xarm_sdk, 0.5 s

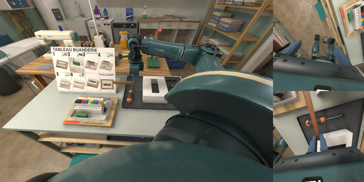R 409 -369 145, 0 1 -100, 66 -75 0, 11. L 341 161 327, 0 0 -100, 0 -100 0, 110. Base. Head -45 44. Camera 87 -58 496, 51 -51 -70, -71 -71 0
right.set_servo_cartesian([409.2, -368.9, 144.6, -179.9, -0.4, 41.2])
right.set_gripper_position(85)
left.set_servo_cartesian([341.1, 160.7, 326.7, -180.0, 0.0, 0.0])
left.set_gripper_position(850)
base.move(0.0, 0.0, 0.0)
head.move(-45.1, 44.3)

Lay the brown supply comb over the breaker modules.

right.set_servo_cartesian([453.5, -218.5, 141.0, -179.7, -0.6, 41.2])
right.set_gripper_position(2)
left.set_servo_cartesian([341.4, 160.8, 326.3, -180.0, 0.0, 0.0])
